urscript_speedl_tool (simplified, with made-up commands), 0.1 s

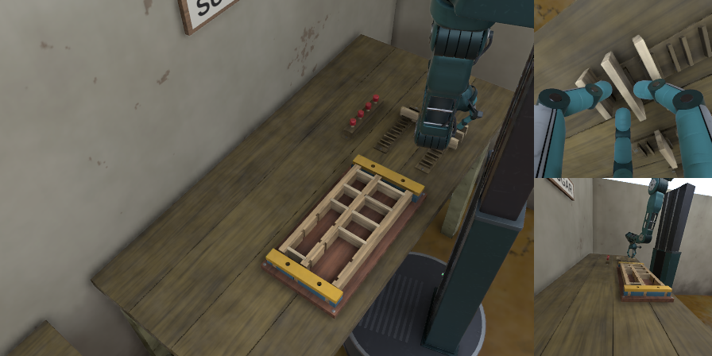R 508 1205 1194, 0 100 -1, -99 1 16, 29, tips 0 -23 153, 19 11 153, -20 11 152. Base. Camera 1260, -6 77 64, 100 7 0

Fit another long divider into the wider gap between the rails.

speedl(in_tool([0.000, 0.000, 0.027, 0.00, 0.00, 0.00]), a=5)
rq_move(205)
set_thumb([0.000, 0.000, 0.000])
set_index([0.000, 0.000, 0.000])
set_middle([0.000, 0.000, 0.000])
set_base([0.000, 0.000, 0.00])
